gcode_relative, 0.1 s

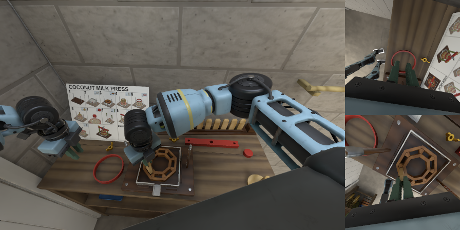R 393 7 137, 0 1 -100, 42 -91 -1, 7. L 479 252 171, -1 2 -100, 94 -35 -2, 18. Base. Head -16 45. Camera 145 -22 618, 68 -19 -71, -27 -96 0

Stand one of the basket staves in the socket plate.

T1 G91 G1 X0.0 Y-0.2 Z-2.1 A0.0 B0.0 C0.0 S0.5
